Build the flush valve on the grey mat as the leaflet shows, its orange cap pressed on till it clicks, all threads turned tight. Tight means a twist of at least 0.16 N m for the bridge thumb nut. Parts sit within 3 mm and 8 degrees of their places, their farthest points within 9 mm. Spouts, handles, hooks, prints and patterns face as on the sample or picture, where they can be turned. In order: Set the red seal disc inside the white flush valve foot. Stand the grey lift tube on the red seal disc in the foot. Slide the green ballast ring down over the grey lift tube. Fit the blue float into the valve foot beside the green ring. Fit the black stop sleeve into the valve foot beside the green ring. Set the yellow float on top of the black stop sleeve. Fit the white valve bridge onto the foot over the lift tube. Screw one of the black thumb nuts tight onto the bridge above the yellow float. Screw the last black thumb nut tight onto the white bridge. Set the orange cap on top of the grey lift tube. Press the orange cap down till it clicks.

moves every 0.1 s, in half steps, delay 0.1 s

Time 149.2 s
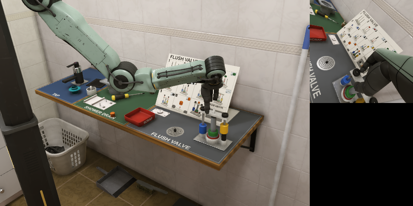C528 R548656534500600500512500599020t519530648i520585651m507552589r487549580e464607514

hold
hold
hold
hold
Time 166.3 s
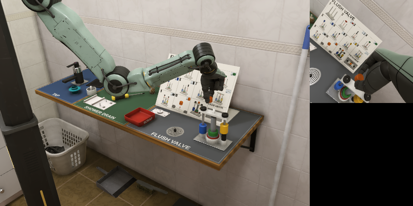C528 R552645535499600500550500586010t519534649i521573650m509554576r487551567e459611516

R507506489
R502500498
hold
hold
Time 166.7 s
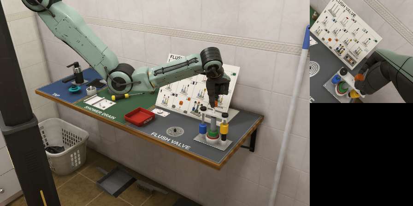C528 R555647531500600500547501588010t519534649i521573650m509554576r487551567e462609514

R498506502
R498512502
R498516502
R498516502
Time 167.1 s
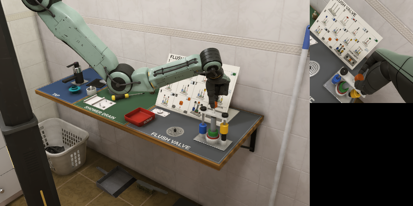C528 R555648531500600499547501588010t519534649i521573650m509554576r487551567e462609514

R500516500
R500514500t503513497
R500512500
R500510500
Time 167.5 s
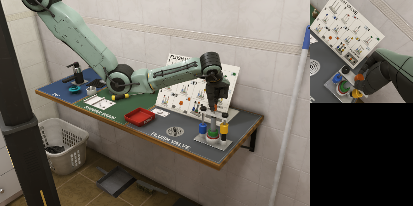C528 R554652531500600499547501588010t520534649i521573650m509554576r487551567e461610514

R500506500
hold
hold
hold
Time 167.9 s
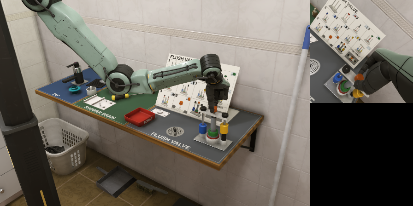C528 R555653531500600499547501588010t521534649i521573650m509554576r487551567e461610514

Rt501509498i501491497
Rt500503499i500497499
Rt500499500i500501500
hold
Rt500499500i500501500
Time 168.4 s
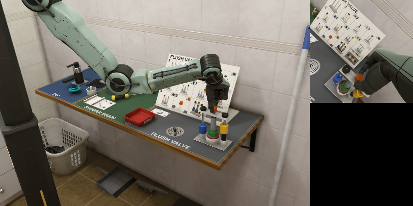C528 R555653531500600499547501588012t520533649i521575650m509554576r487551567e461610514

hold
Rt501497500i500503500
Rt500495500i499507500m500499503r500499503
Rt499496500m500497505r500497507
Rt499499500i499503500m500499508r500497508
Rt499502500m499499508r500498507
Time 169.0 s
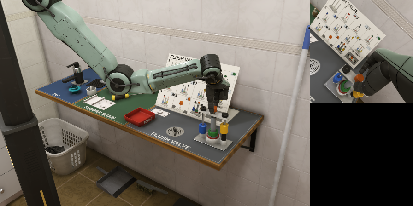C528 R555654531500600499547501588019t520528649i520581650m509552579r487550571e461610514

Rm500500503r500500505
Rm500500503r500500504
Rt500501500m500500503
hold
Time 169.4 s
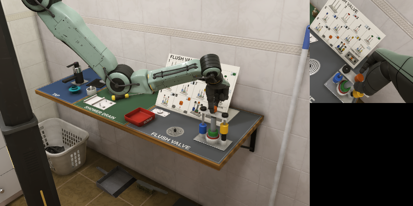C528 R555654531500600499547501588018t519530649i520582650m508551585r487548579e461610514

Rm500501502
Rm500501502
hold
R500498500
hold
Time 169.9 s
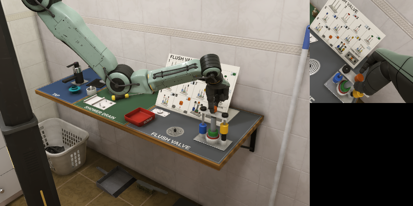C528 R555654531500600499547501588017t520530649i520582650m508552590r487548580e461610514

hold
hold
R500490500
R498478496
R494472483
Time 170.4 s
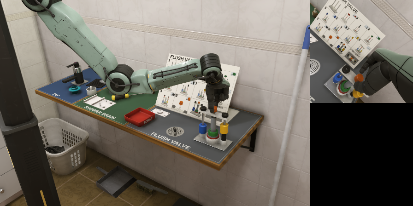C528 R555653531500600499547501588017t520530649i520582650m508552590r487548580e461610514

R489474469
R491488469
R493504477
R497514488
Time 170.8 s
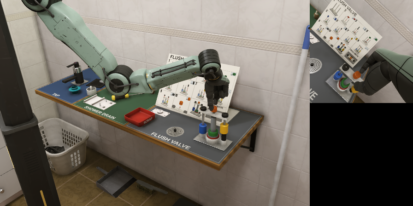C528 R553648526500600500547500588017t520530649i520582650m508552590r487548580e461610512

R498518496
R498520500
R498526500i500501500
R498532498
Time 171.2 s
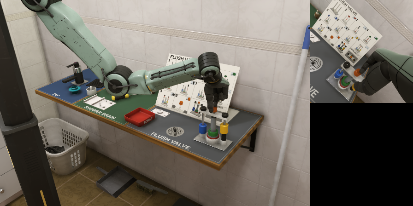C528 R552649524501600500547499588017t520530649i520581650m508552590r487548580e460610511

R498536498
R498536500
hold
Ri500503501
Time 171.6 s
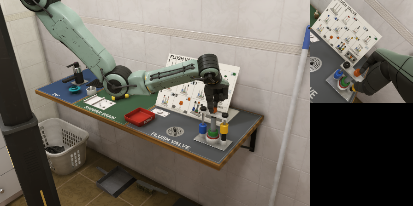C528 R553650524502600502547497588017t520530649i520580649m508552590r487548580e460610511

hold
R498532498t500498500i499506502
R496522498t500494500i499511502
R496508498t500491500i499516502
R498480500t500489500i499520501
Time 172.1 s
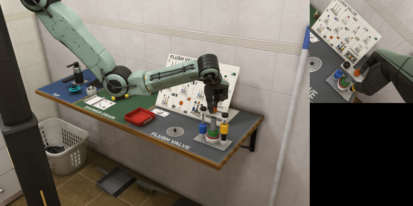C528 R552650524502600502547498588020t519528649i520582650m508552590r487548580e460610511

R494448505t500489500i499524500
R476424503t500490500i500511499
R453420497i500500499
R443432494
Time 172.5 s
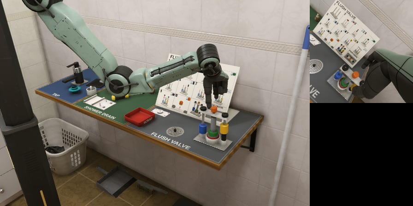C528 R550640524500600500547500588045t519515649i519606650m508552590r487548580e460610511

R445448496i500496500
R459468496
R476482499
R488492499
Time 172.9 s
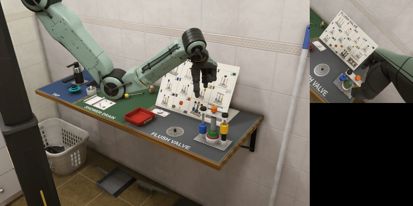C528 R539627523501600499548500588045t520512649i519601650m508552590r487548580e456613510

R496498500
hold
hold
hold
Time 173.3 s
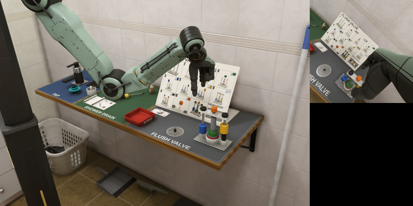C528 R537626523500600499547501588045t520512649i519601650m508552590r487548580e456613510

hold
hold
hold
hold
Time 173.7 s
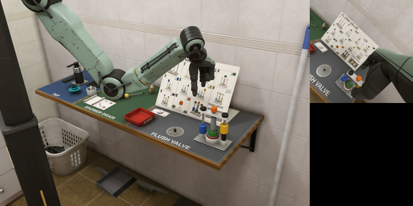C528 R537626523500600499547501588045t520512649i519601650m508552590r487548580e456613510

hold
hold
hold
hold
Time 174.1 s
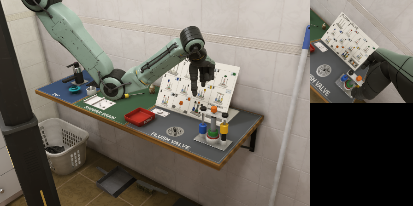C528 R537626523500600499547501588045t520512649i519601650m508552590r487548580e456613510

done
